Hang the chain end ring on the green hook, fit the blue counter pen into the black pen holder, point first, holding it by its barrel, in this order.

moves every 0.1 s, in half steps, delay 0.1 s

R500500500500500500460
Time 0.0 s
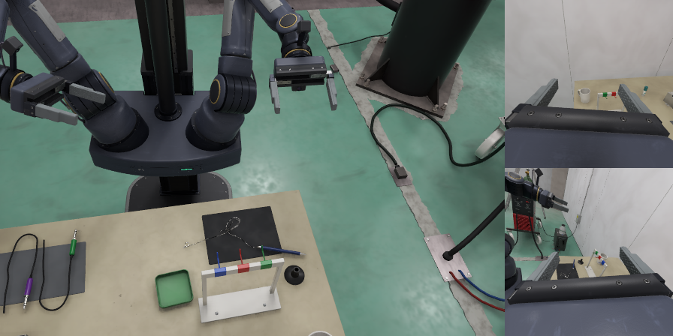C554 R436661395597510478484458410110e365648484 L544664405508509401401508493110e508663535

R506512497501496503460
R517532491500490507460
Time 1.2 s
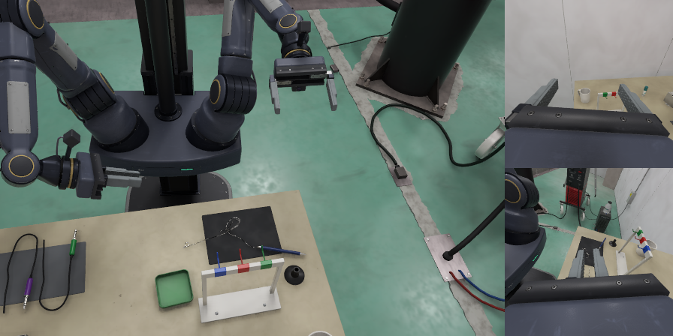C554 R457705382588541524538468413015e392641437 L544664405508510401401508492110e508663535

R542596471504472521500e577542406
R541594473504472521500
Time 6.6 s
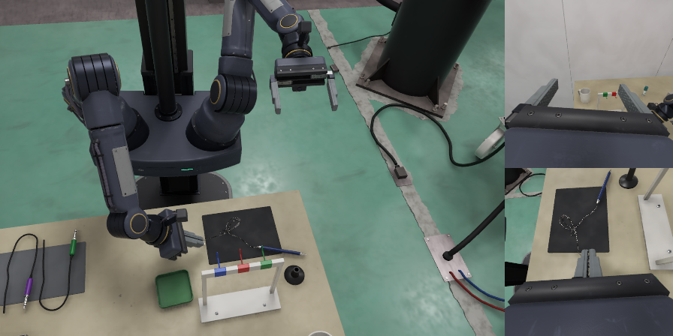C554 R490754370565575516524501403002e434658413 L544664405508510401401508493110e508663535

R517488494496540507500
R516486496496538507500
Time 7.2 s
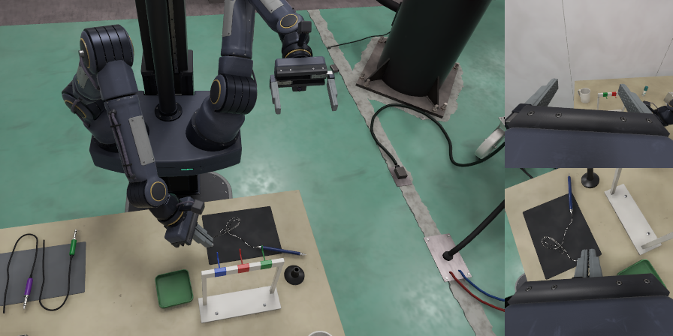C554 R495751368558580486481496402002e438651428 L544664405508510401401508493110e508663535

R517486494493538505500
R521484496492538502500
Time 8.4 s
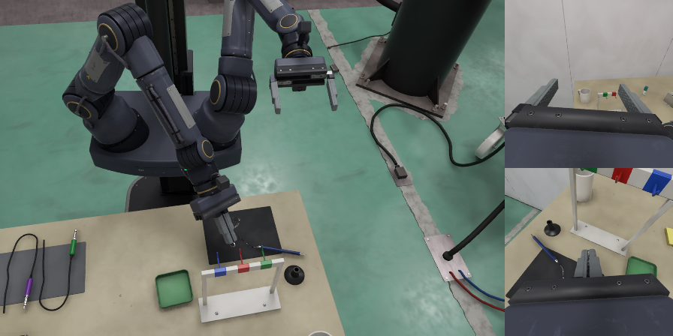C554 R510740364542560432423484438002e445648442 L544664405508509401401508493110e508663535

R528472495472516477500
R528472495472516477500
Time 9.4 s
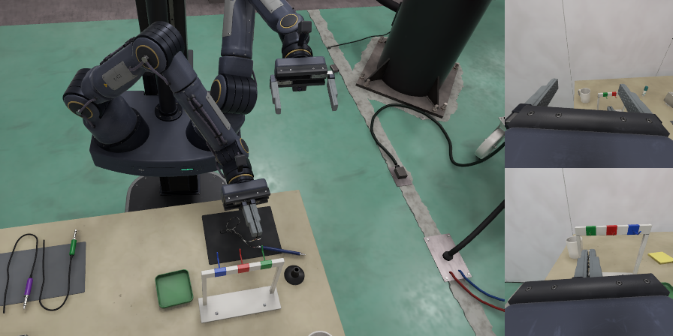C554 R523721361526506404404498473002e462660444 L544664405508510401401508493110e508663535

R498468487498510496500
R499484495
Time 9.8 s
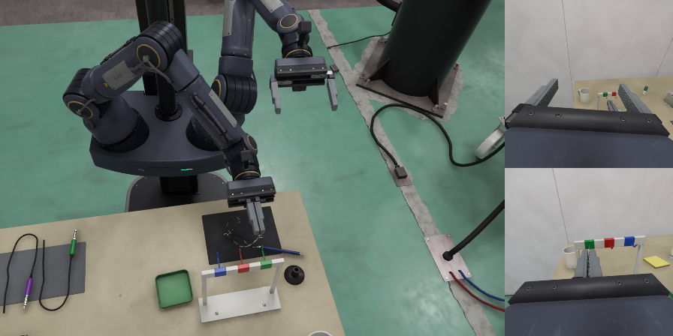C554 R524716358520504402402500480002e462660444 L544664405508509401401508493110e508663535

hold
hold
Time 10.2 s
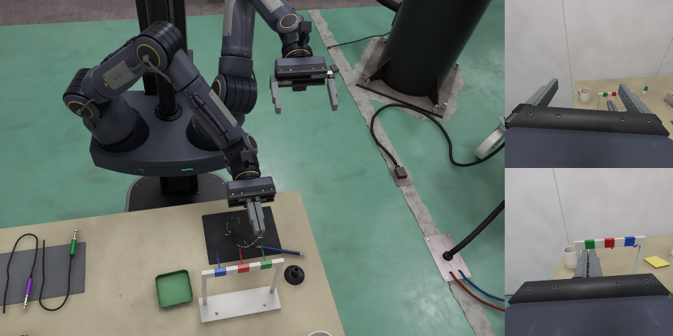C554 R524716359521504402402500479002e462660444 L544664405508509401401508493110e508663535

hold
hold
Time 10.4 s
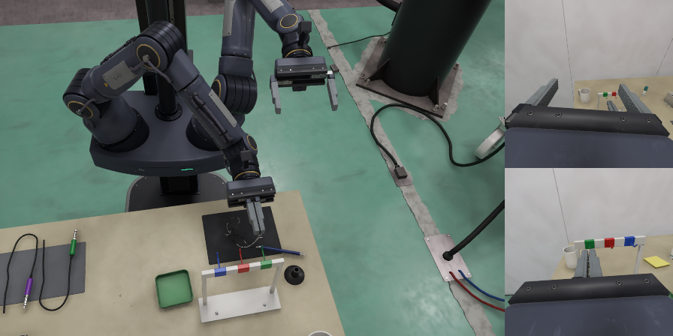C554 R524716358521504402402499479002e462660444 L544664405508509401401508493110e508663535

hold
hold
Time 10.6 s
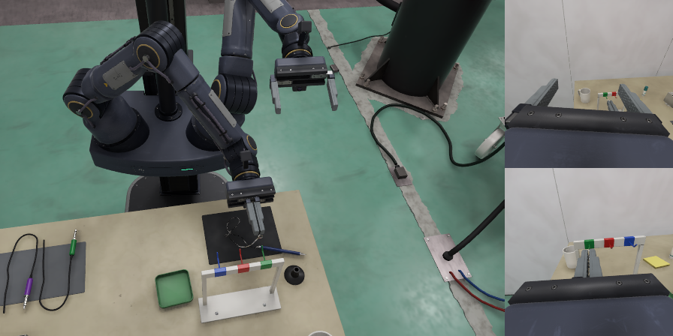C554 R524716358521504402402499479002e462660444 L544664405508509401401508493110e508663535

hold
hold
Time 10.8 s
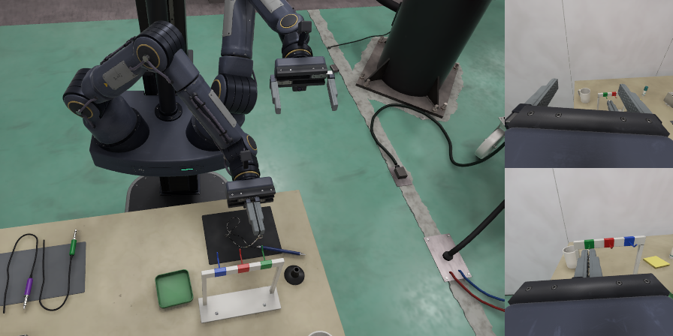C554 R524716358521504402402499479002e462660444 L544664405508509401401508493110e508663535

hold
hold
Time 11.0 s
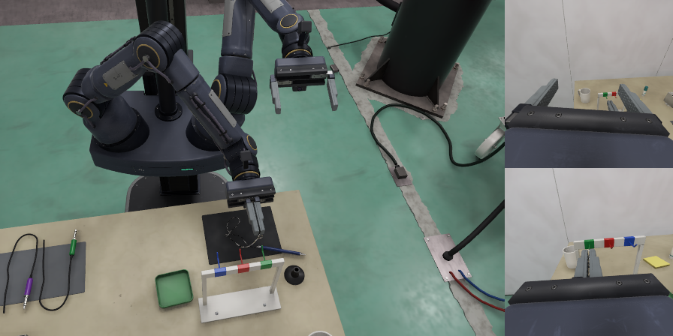C554 R524716358521504402402499479002e462660444 L544664405508509401401508493110e508663535

hold
R501500491492500498500
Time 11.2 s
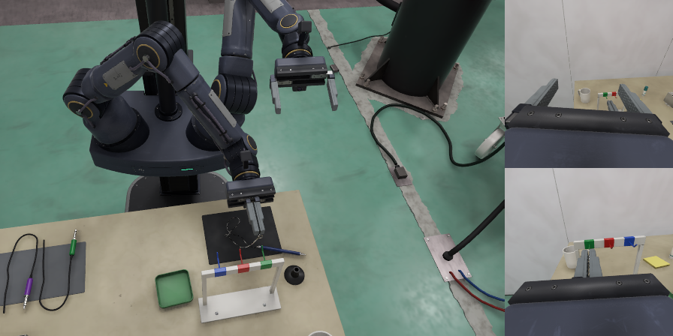C554 R524716358521504402402499479002e462660444 L544664405508509401401508493110e508663535

R501500482487500495500
R502502476482500495500
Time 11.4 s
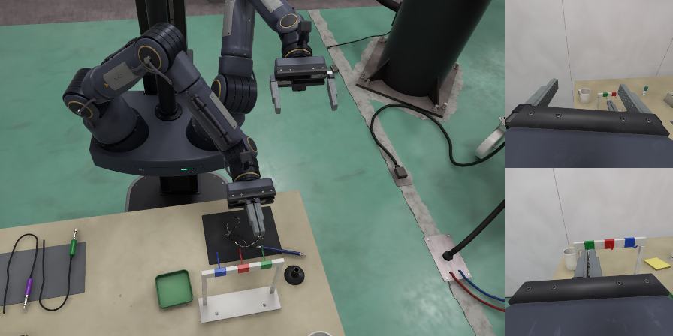C554 R524716357521500402402500479002e463661444 L544664405508509401401508493110e508663535

R503502474480500495500
R503506479481500496500
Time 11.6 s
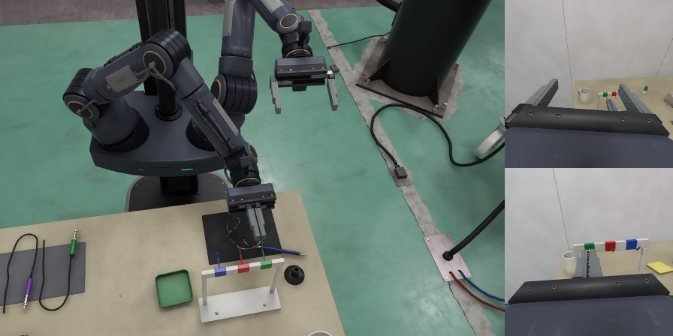C554 R524716354521493402402500479002e465664443 L544664405508509401401508493110e508663535

R501510487486500496500
R500510493489500496500
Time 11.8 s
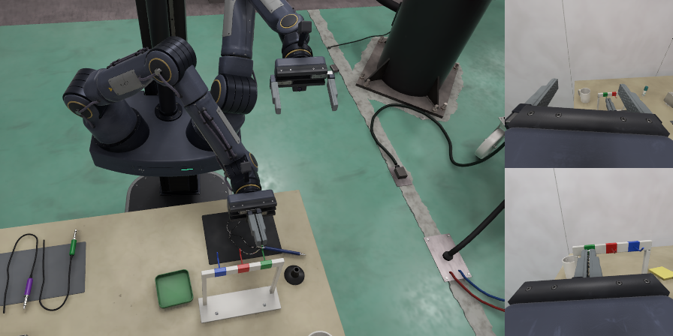C554 R525717352520487403402500480002e468667442 L544664405508510401401508493110e508663535

R499508495492500498500
R499504497496500500500
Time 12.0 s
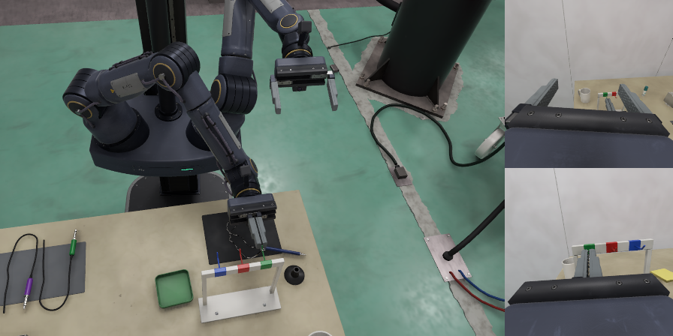C554 R525718352520483403402501479002e471670441 L544664405508510401401508493110e508663535

hold
R497500501
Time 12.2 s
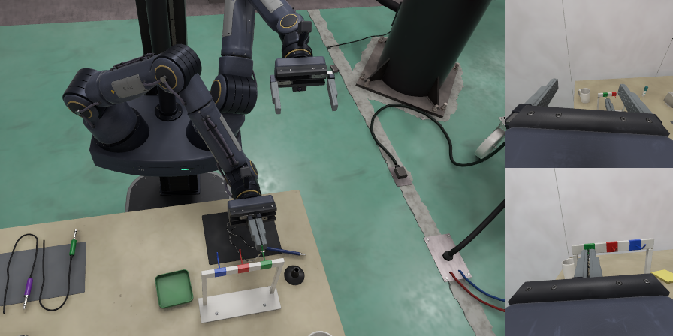C554 R525719351520482404402500479002e471672440 L544664405508510401401508493110e508663535

hold
hold
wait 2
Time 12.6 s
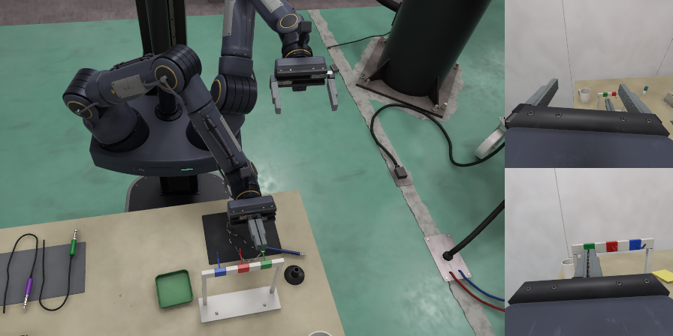C554 R525719351520482404402500479002e472672440 L544664405508509401401508493110e508663535

hold
hold
R497498501500500500510
R497498501500500500507
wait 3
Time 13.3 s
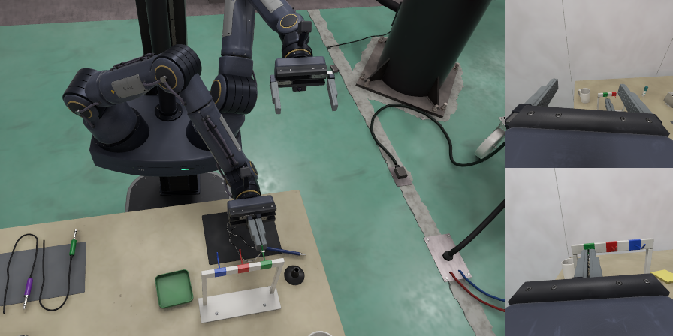C554 R525719351520482404402500479007e471672440 L544664405508509401401508493110e508663535

hold
hold
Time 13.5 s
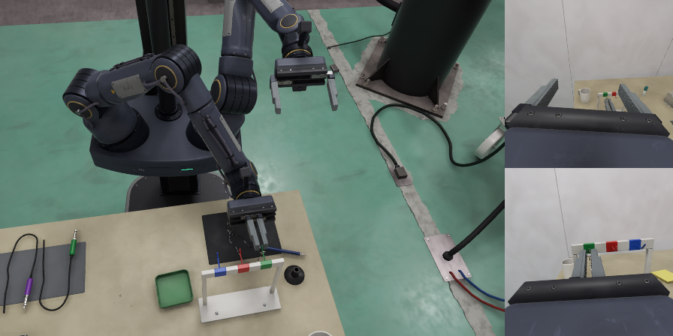C554 R525719351520482404402500479008e471672440 L544664405508509401401508493110e508663535

R500498493
R502498485
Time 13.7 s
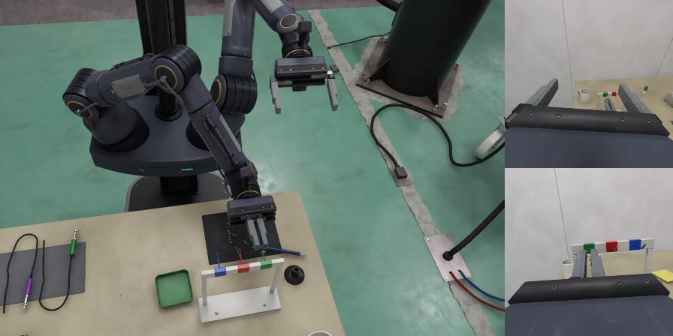C554 R525719351520482404402500479008e471672440 L544664405508509401401508493110e508663535

R501500482
R501500487
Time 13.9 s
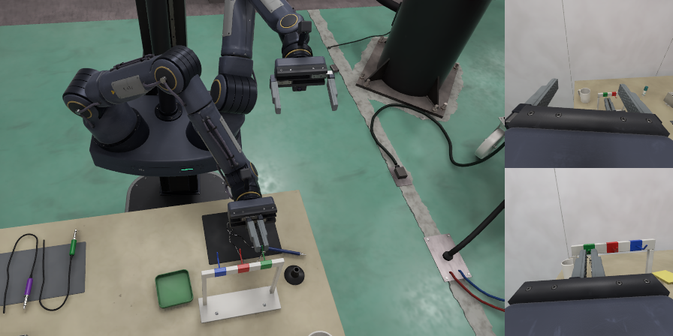C554 R525719350520482404402500480008e471672439 L544664405508509401401508493110e508663535

R500498493
R499498497
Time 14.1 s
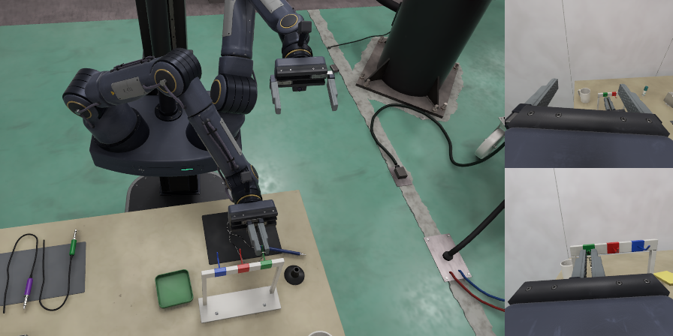C554 R526719348520482404402500480008e472673438 L544664405508510401401508493110e508663535

hold
hold
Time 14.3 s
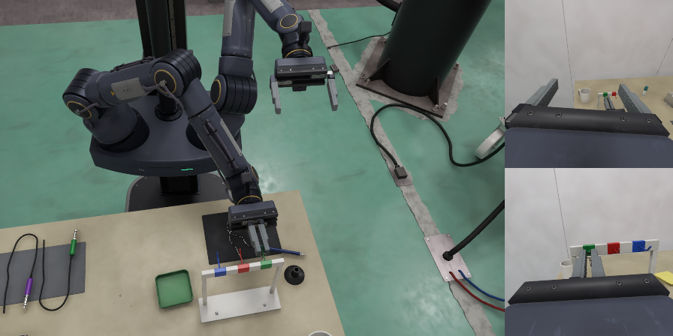C554 R526719347520482404402500479008e472673438 L544664405508509401401508493110e508663535

hold
R496498507500500500508
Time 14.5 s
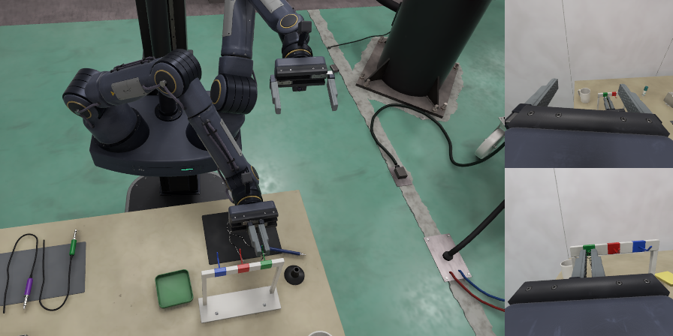C554 R526719347520482404402500479008e472673438 L544664405508509401401508493110e508663535

R495498516500500500522e503496515
R493500540503494502500
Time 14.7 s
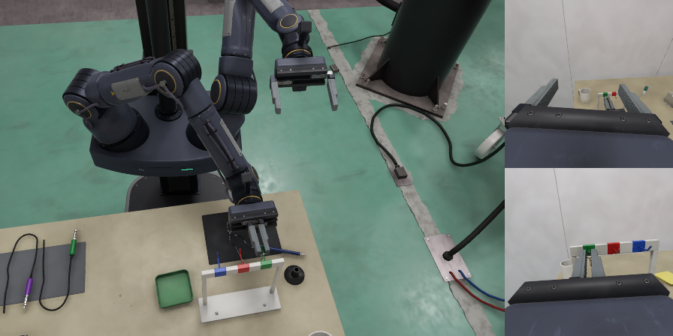C554 R526719348520482404402500480008e471673438 L544664405508509401401508493110e508663535

R492504562508488507500
R497510561512482511500
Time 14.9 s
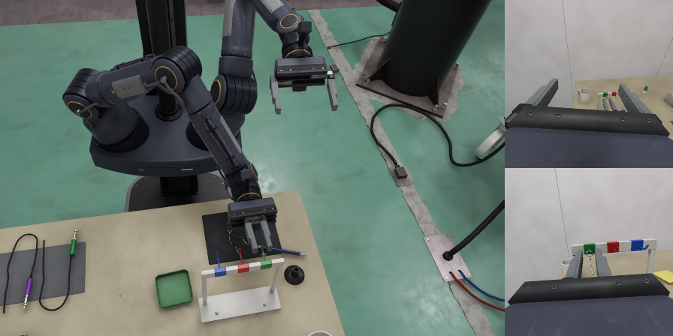C554 R525719351522483404402500478029e471671441 L544664405508510401401508493110e508663535

R506518545514476515500
R516524525515472518500
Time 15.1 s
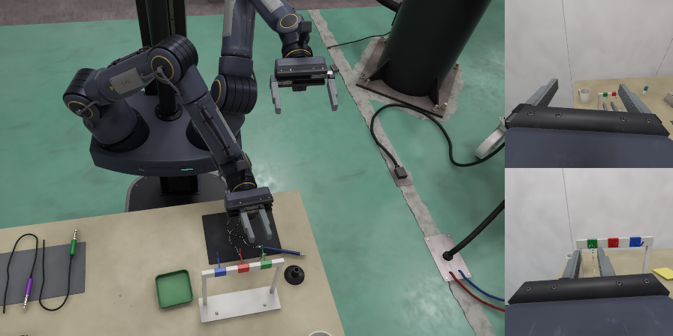C554 R525720358529488405404497472030e469667444 L544664405508509401401508493110e508663535

R521526516517470519500
R523528513517472519500
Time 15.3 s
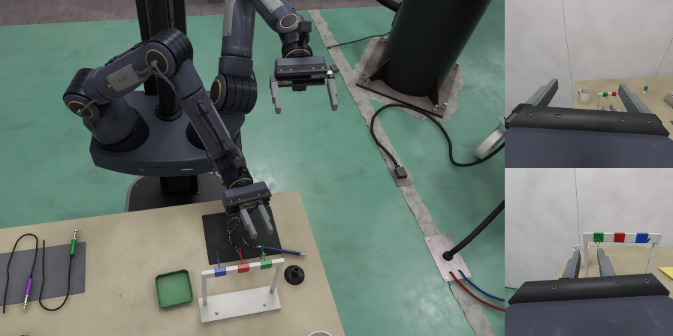C554 R527723361539495408408492462030e466664444 L544664405508509401401508493110e508663535

R521528512517472519500
R521530512517470519500e460482456
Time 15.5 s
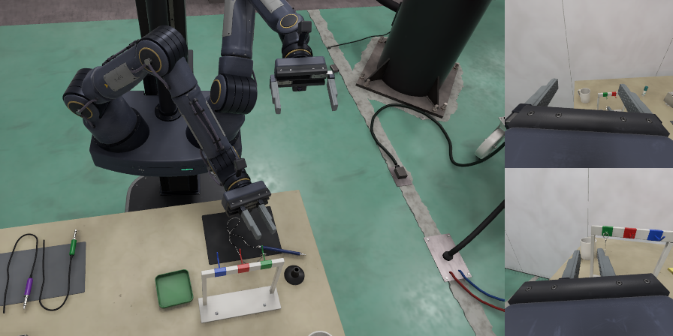C554 R529726362548504412413489452030e463661442 L544664405508509401401508493110e508663535

R520528514518470517500e451482442
R520528514518470517500e451486442
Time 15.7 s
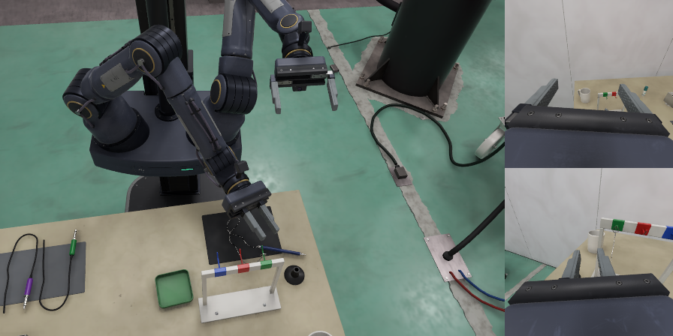C554 R532729364556513418420486442030e459659439 L544664405508509401401508493110e508663535

R522526515517470519500e457492450
R521528516517470519500e455498446
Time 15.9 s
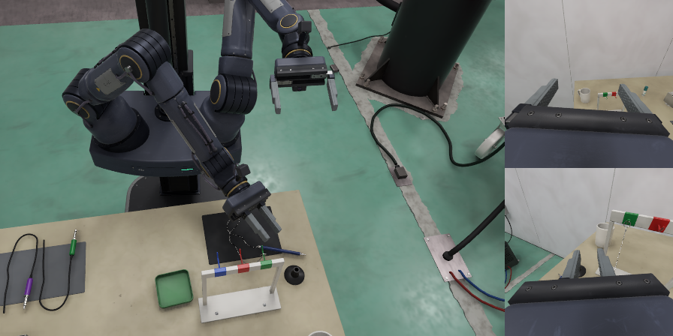C554 R534732365563522426427485433030e454658433 L544664405508509401401508493110e508663535

R519526515518470517500e457502446
R517526514518470517500e463506451
